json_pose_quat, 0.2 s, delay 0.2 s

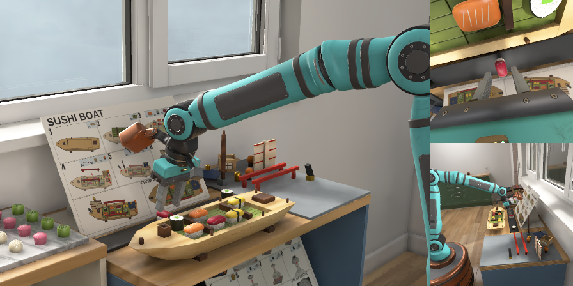R 748 204 59, 27 4 -96, -12 99 0, 42. Camera -448 1062 596, 74 -62 -25, -64 -77 2
{"arm": {"position": [0.748, 0.204, 0.059], "rotation": [0.139, -0.057, 0.989, 0.010], "gripper": 0.042}}

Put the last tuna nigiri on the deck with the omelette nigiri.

{"arm": {"position": [0.755, 0.205, 0.034], "rotation": [0.138, -0.062, 0.988, 0.010]}}
